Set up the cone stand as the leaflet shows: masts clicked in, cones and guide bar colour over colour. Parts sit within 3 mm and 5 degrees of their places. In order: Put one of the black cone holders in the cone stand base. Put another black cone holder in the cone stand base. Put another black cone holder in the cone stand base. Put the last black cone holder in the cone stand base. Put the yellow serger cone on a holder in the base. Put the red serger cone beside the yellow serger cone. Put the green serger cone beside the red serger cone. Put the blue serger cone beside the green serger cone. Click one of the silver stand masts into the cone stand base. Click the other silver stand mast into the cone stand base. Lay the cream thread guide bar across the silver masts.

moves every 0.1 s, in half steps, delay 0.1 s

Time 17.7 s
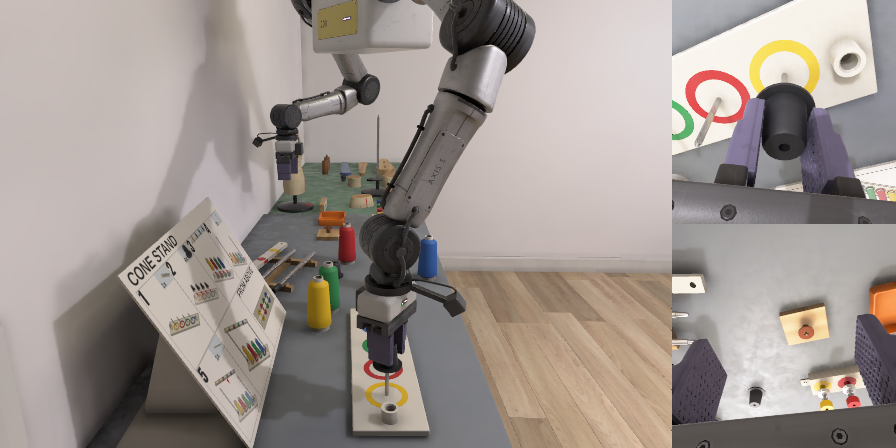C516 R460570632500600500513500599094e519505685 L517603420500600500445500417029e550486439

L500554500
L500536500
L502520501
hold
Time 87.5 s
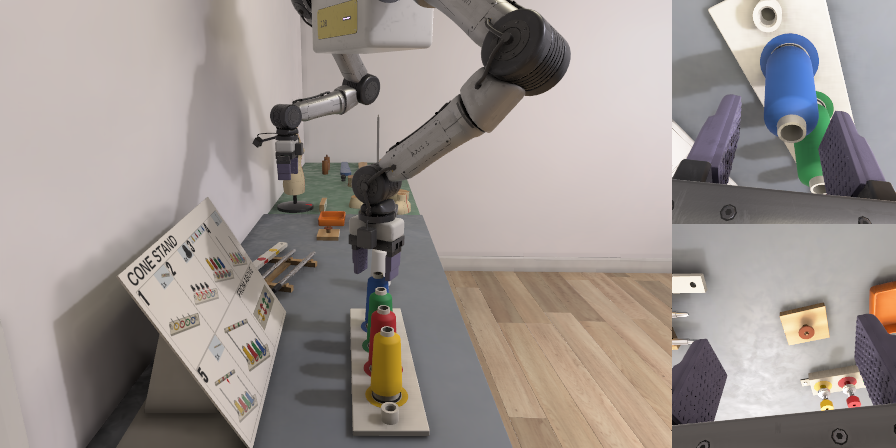C516 R460570632500600500513500599094e519505685 L516586480500600501584500446053e570488446

L460448574500492500500
L455456581500492500500
L453468584500490500500e466560530
L454486587500490500500
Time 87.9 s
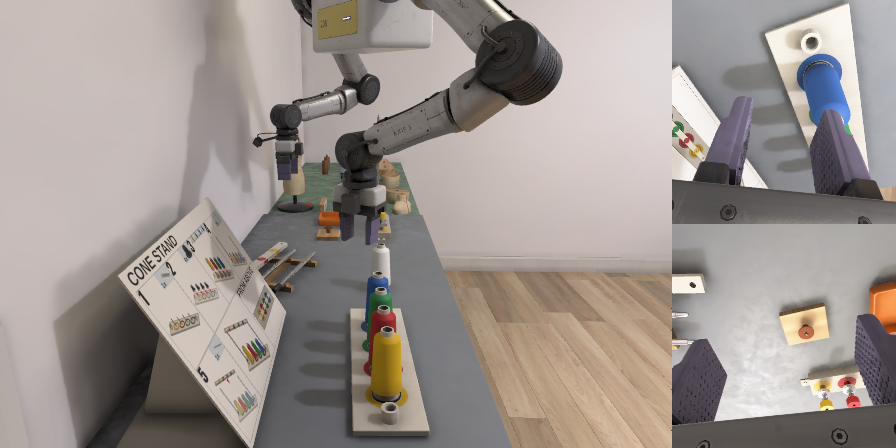C516 R460570632500600500513500599094e519505685 L507574496500600500587500451044e565497451

L453504589500492500500
L454518591500494500500
L454526591500494500500
L454530591500492500500e451568574
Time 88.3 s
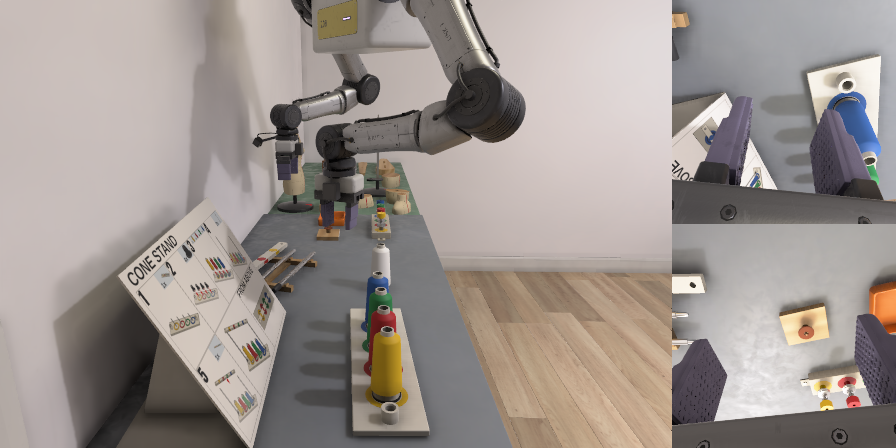C516 R460570632500600500513500599094e519505685 L497576516500600500590500457044e556515465

L455530589500492500500e449560575
L455532589500492500500e451554579
L457536590500492500500e454548582
L458538589500492500500e454542582
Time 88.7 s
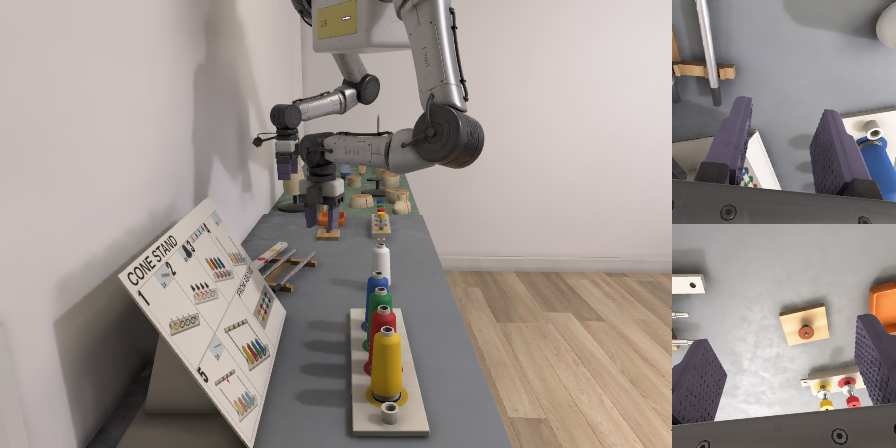C516 R460570632500600500513500599094e519505685 L487583536500600500593500462044e545527483

L460540585502494501500e455534581
L461544581502494501500e459526578
L467544570500494500500e462520571
L475540552500496500500
